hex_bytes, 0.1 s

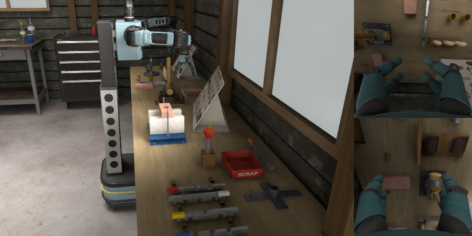R 52 508 2076, -1 100 -1, -98 -1 -17, 112, tips 19 -66 131, 19 66 131, -19 66 131, -19 -66 131. L -40 400 2359, 0 100 0, -19 0 98, 41, tips 19 29 131, 19 -29 131, -19 -29 131, -19 28 131. Base. Camera 677, 0 37 93, 100 0 0

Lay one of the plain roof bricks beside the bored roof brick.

7677508AE8008008000008008008008008008008008008008008008007FF805802800800800A07800800800800800800800800800800800800800800800
